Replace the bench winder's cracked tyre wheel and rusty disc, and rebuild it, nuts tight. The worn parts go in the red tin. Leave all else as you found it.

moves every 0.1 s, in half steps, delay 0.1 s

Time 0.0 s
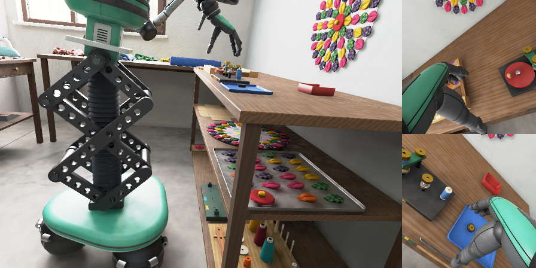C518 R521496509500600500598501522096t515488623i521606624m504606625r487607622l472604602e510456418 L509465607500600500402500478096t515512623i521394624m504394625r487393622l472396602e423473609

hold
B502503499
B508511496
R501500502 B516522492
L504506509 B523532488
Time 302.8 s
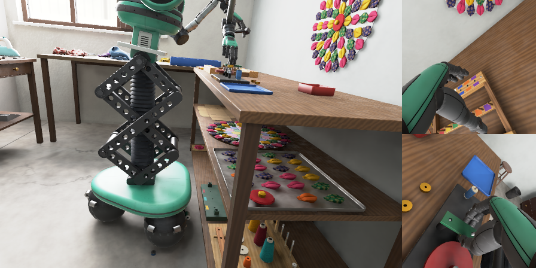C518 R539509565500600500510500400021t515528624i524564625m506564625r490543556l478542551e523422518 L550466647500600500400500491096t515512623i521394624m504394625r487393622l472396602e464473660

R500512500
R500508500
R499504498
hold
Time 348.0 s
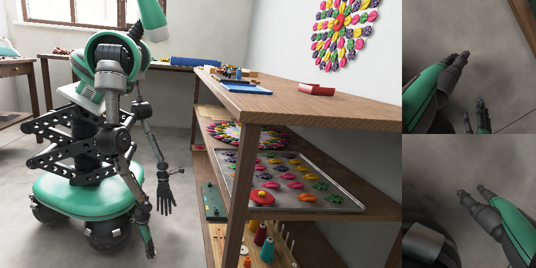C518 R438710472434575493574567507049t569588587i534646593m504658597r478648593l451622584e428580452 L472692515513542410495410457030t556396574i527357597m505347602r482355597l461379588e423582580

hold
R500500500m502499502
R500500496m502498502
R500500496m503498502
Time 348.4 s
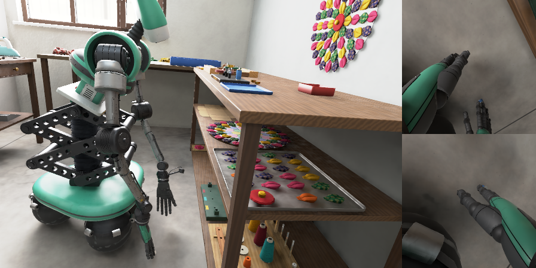C518 R438710472434575493574566507049t569588587i534646593m504658597r478648593l451622584e428580452 L472692515513542410495410457030t556396574i527357597m505347602r482355597l461379588e423582580

R499500494
R500502496
R499502494
hold
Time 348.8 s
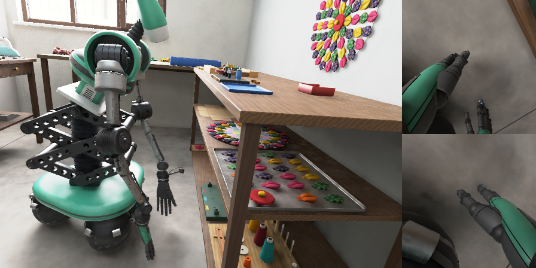C518 R438711471434575493574567507048t569588587i534646593m506656598r478648593l451622584e428580452 L472692515513542410495410457030t556396574i527357597m505347602r482355597l461379588e423582580

hold
Rm500500501
hold
hold
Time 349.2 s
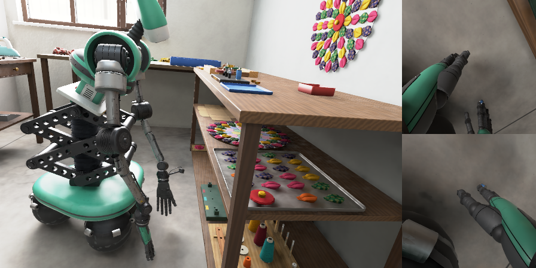C518 R438711471433574493574567507049t569588587i534646593m507657598r478648593l451622584e428580453 L472692515513542410495410457030t556396574i527357597m505347602r482355597l461379588e423582580

Rm499500500
hold
R499500498
R500500496m500501499
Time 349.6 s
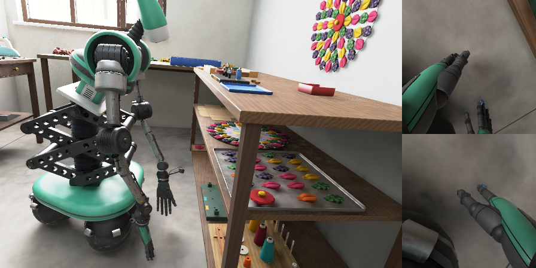C518 R438711471433574493574567507048t569588587i534646593m506656599r478648593l451622584e428580453 L472692515513542410495410457030t556396574i527357597m505347602r482355597l461379588e423582580

R502500495
R501500493
R499500494
R499500494
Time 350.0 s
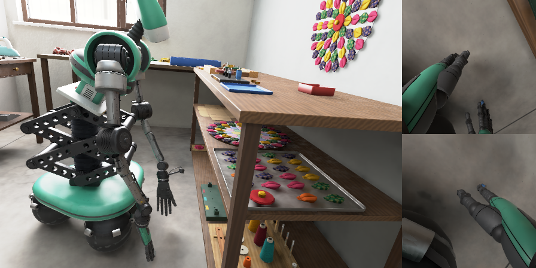C518 R439711470433574493574567508049t569588587i535646593m506657598r478648593l451622584e429580453 L472692515513542410495410457030t556396574i527357597m505347602r482355597l461379588e423582580

hold
hold
hold
R499500498
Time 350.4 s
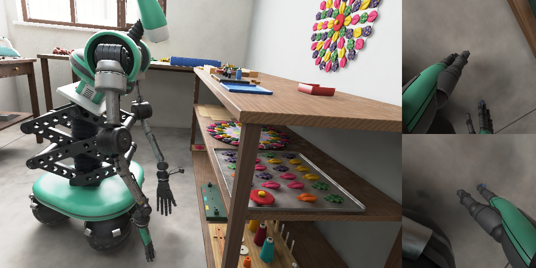C518 R439711469434575493574567508049t569588587i535646593m506657598r478648593l451622584e429579452 L472692515513542410495410457030t556396574i527357597m505347602r482355597l461379588e423582580

R500500496i498500500
R499500494
R501498493i497499500
R499498494
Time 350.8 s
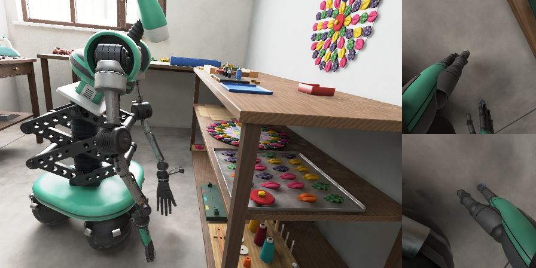C518 R439711468434575493574566508049t569588587i536647592m506657598r478648593l451622584e428579452 L472692515513542410495410457030t556396574i527357597m505347602r482355597l461379588e423582580

R500500496i497499501
R499500498i498499502
R499500498i499499503
Ri499498503
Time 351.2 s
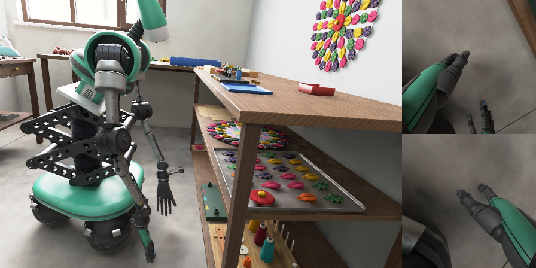C518 R439711467434575493575566508049t569588587i533646592m506657598r478648593l451623584e428579451 L472692515513542410495410457030t556396574i527357597m505347602r482355597l461379588e423582580

R499500498i499498503
Ri500498502
hold
Ri500499502
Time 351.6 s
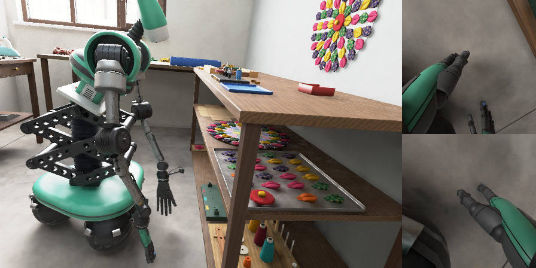C518 R439711467434575494575566508049t569588587i534646593m506657598r478648593l451623584e428579451 L472692515513542410495410457030t556396574i527357597m505347602r482355597l461379588e423582580

hold
hold
R499498503
R499496503
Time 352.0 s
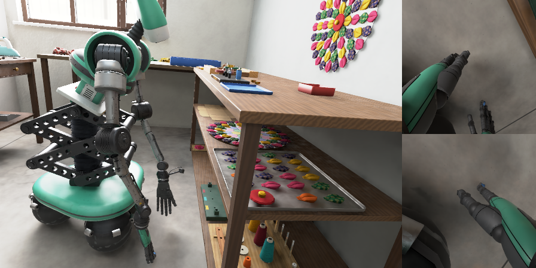C518 R439711467434575494575566508049t569588587i534646593m506657598r478648593l451623583e428579451 L472692515513542410495410457030t556396574i527357597m505347602r482355597l461379588e423582580

R498494501
R501492502
R502494504i500500499
R503496507i500501499
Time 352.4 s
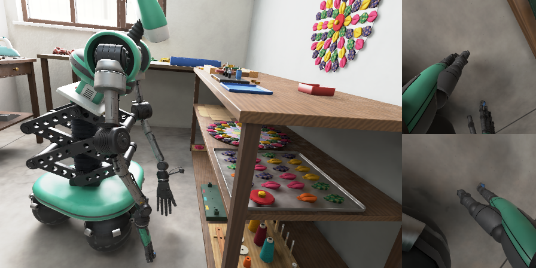C518 R439709467434574493574567507048t569588587i534645595m506657598r478648593l451623583e428578449 L472692515513542410495410457030t556396574i527357597m505347602r482355597l461379588e423582580

R504498509
R506500508
hold
hold
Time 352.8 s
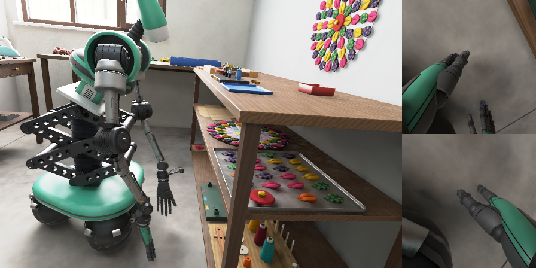C518 R440709469433574493574567507049t569588587i534646593m506657598r478648593l451623583e428579450 L472692515513542410495410457030t556396574i527357597m505347602r482355597l461379588e423582580

hold
R499502503496502500500
R500504504493502499500
R501506506491502500500
R499506507491504500500
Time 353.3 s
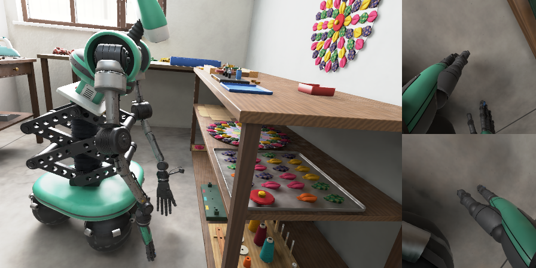C518 R440710469433574492574567505049t569588587i534646593m506657598r478648593l451623583e428579451 L472692515513542410495410457030t556396574i527357597m505347602r482355597l461379588e423582580

R500506509491504500500
R499506507491502500500
R501506506493502499500
R501508506493504499500
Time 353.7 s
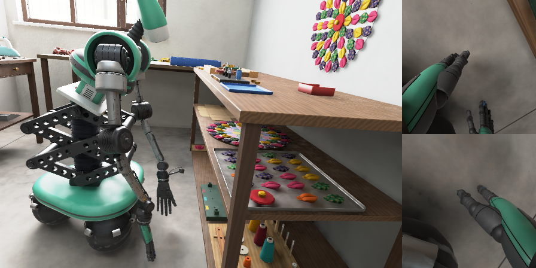C518 R440711471433574489574567499049t569588587i534646593m506657598r478648593l451623583e429580456 L472692515513542410495410457030t556396574i527357597m505347602r482355597l461379588e423582580

R501508508490504498500
R499506507491502500500
R499502503496500500500
hold
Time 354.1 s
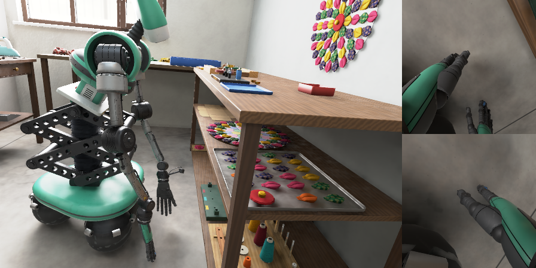C518 R440713472434573486575566493049t569588587i534646593m506657598r478648593l451623583e430582461 L472692515513542410495410457030t556396574i527357597m505347602r482355597l461379588e423582580

hold
hold
R500500500t500501499
Rt498505496i498500500
Rt496509492i496500501m499499501r501500501l501502498
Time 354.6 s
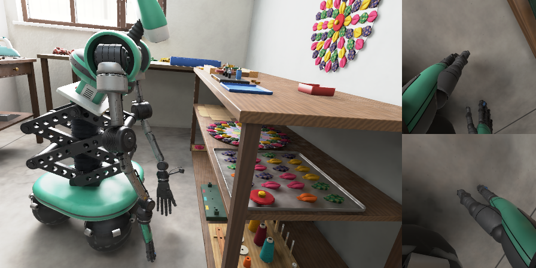C518 R440713472434574485575566493048t569588586i534646593m506657598r478648593l451623583e430582461 L472692515513542410495410457030t556396574i527357597m505347602r482355597l461379588e423582580

Rt489513490i494499502m499498502r503499501l504502498
Ri497499501r504499502l507502499
Rt492507496i497499501m500498502r504498503l507500502
Rt495503499i497499501m500498502l505498503
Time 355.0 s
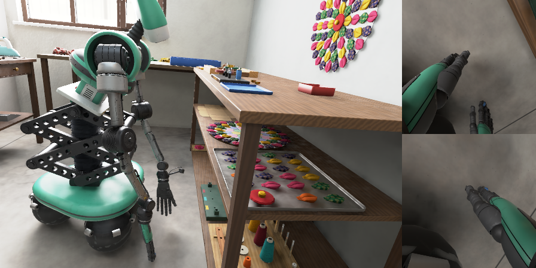C518 R440713472434574485575566493034t559601576i530644596m504655600r481647595l456625582e430582461 L472692515513542410495410457030t556396574i527357597m505347602r482355597l461379588e423582580

Ri496499501m501498502r501499501
Rt498501499i497501498m501499502r500499500
Ri497502497m501499502r500499500
Ri498503496m502499501
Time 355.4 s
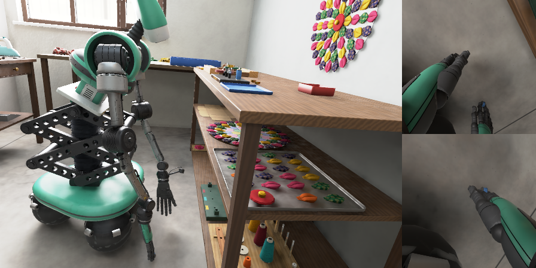C518 R440713472434574485575566493029t555603575i527640601m503654602r482645597l460623585e430582461 L472692515513542410495410457030t556396574i527357597m505347602r482355597l461379588e423582580

Ri498503495m502500500
Ri498503495m503500500
Ri498504494
Ri498504494m503499501
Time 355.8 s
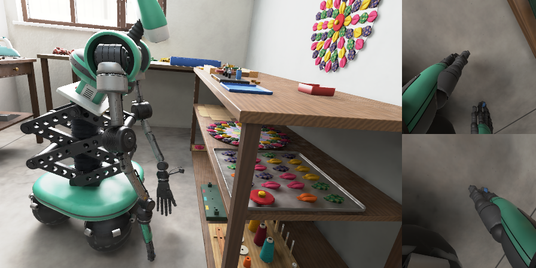C518 R440713472434574485575566493029t555604575i527641601m503654602r483644597l460623585e430582461 L472692515513542410495410457030t556396574i527357597m505347602r482355597l461379588e423582580

Ri498504493
R500496500i498505491
R500494500i498506490m503499501
R500490500i497505490m504499501
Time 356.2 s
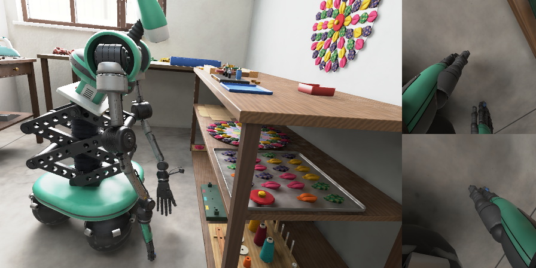C518 R440713472434574485575566493030t555604575i527644596m503654602r483644597l460623585e430582461 L472692515513542410495410457030t556396574i527357597m505347602r482355597l461379588e423582580

R501488502i497505490
R499486498i497502495
R500484500i497500499e498492470
R500480500i497499503
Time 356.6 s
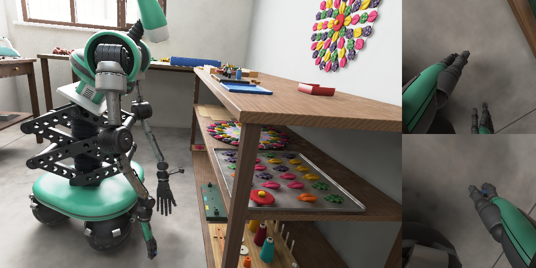C518 R440710472434574485575566493032t555604575i528649585m504652603r483644597l460623585e428581456 L472692515513542410495410457030t556396574i527357597m505347602r482355597l461379588e423582580

R501480502i496498504
R500488500i496498505m503501499
Ri496497505
Ri496497505
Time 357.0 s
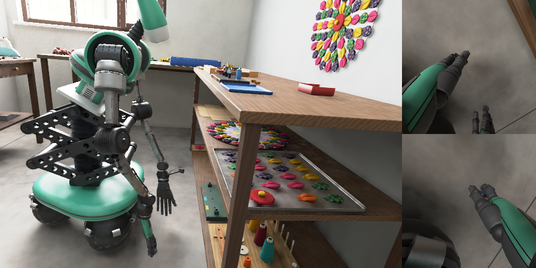C518 R440707472434574485575566493032t555604575i527648588m504652603r483644597l460623585e428579451 L472692515513542410495410457030t556396574i527357597m505347602r482355597l461379588e423582580

Ri496497505m504501498
Ri496497504m504502498
Ri496497504
Ri496498504
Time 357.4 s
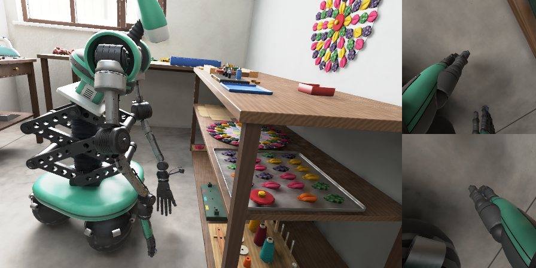C518 R440707472434573485575566492031t555604575i527646593m504653602r483644597l460623585e428579451 L472692515513542410495410457030t556396574i527357597m505347602r482355597l461379588e423582580

Ri496498504m504501498
Ri496497504m504502497
Rm505501498
Ri496498502m505499500
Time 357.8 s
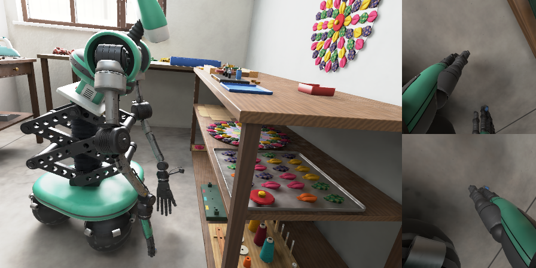C518 R440707472434573485575566492030t555604575i527643598m504655600r483644597l460623585e428579451 L472692515513542410495410457030t556396574i527357597m505347602r482355597l461379588e423582580

Rm504498502
Rm504499501
Rm504500500
Ri497502499m504499502
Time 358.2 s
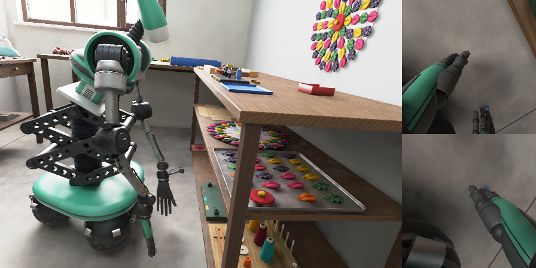C518 R440707472434573485575566493029t555604575i526641600m504655600r483644597l460623585e428579451 L472692515513542410495410457030t556396574i527357597m505347602r482355597l461379588e423582580

Ri497502498
hold
Ri497503496m504497503
Ri497502498
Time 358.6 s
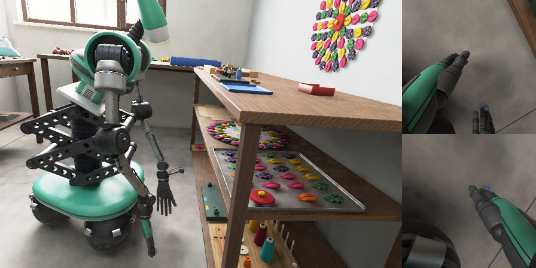C518 R440707472434573485575566493030t555604575i527641600m505655600r483644597l460623585e428579451 L472692515513542410495410457030t556396574i527357597m505347602r482355597l461379588e423582580

Ri497502497m504497503
Ri497502498m503498503
hold
Ri497502497
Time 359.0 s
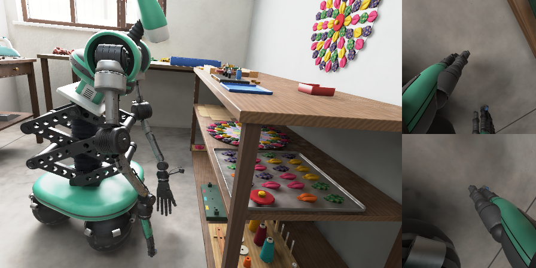C518 R440707472434573485575566493030t555604575i527644597m505653602r483644597l460623585e428579451 L472692515513542410495410457030t556396574i527357597m505347602r482355597l461379588e423582580

hold
Rm504498502
Rm503498502
hold
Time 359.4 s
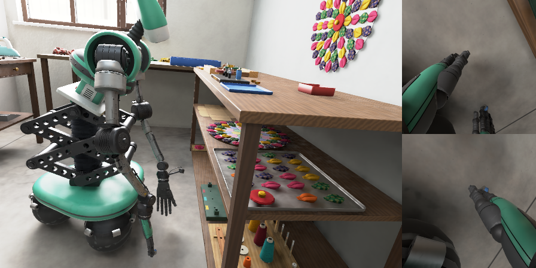C518 R440707472434573485575566493028t555604575i527642599m504652604r483644597l460623585e428579451 L472692515513542410495410457030t556396574i527357597m505347602r482355597l461379588e423582580

Ri497503495m503500500
hold
R500502500i497503494
R497512499i497503494m504500499
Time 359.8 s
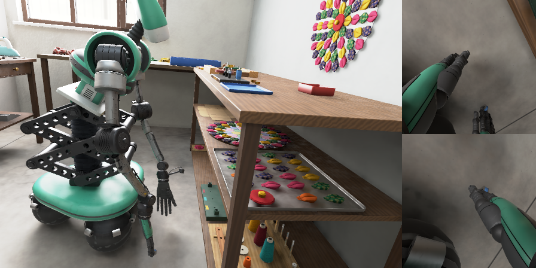C518 R440707472434573485575566492028t555604575i527642599m504652604r483644597l460623585e428579451 L472692515513542410495410457030t556396574i527357597m505347602r482355597l461379588e423582580

R498520501i497503494m504500499
R500520500i497503493m504501498
R500516500i497504492
R500512500i497504492
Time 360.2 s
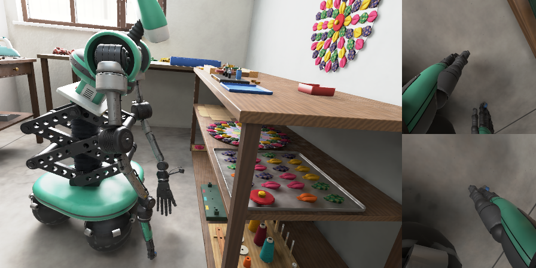C518 R440711472434573485575566492030t555604575i527644596m504653602r483644597l460623585e429581456 L472692515513542410495410457030t556396574i527357597m505347602r482355597l461379588e423582580

R500508500i497501496
Ri496501498m503499501
hold
Ri496500501m503499501
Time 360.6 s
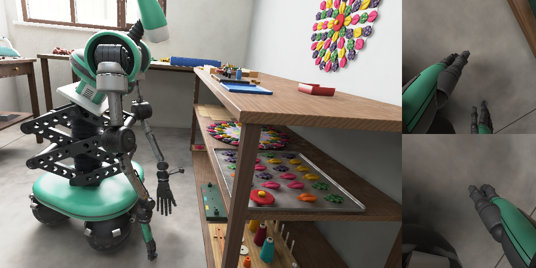C518 R440712472434574485575566493031t555604575i527647590m504653602r483644597l460623585e430581460 L472692515513542410495410457030t556396574i527357597m505347602r482355597l461379588e423582580

Ri496499502m504499501
Ri497499503
Rm504499501
Ri497499503
